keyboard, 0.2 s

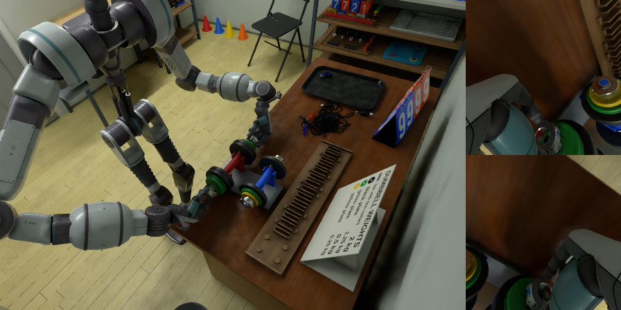R -194 1001 662, 58 1 82, -3 100 1, 25, tips 20 26 153, 22 89 154, 9 55 79. L 4 1003 952, -56 2 -83, -31 -93 19, 26, tips 22 -25 153, 23 -87 154, 9 -56 78. Base. Camera 1090, -7 75 65, 100 9 0

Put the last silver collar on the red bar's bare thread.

R> d1 i4 j5 x15 L> a1 f1 k4 l6 x15
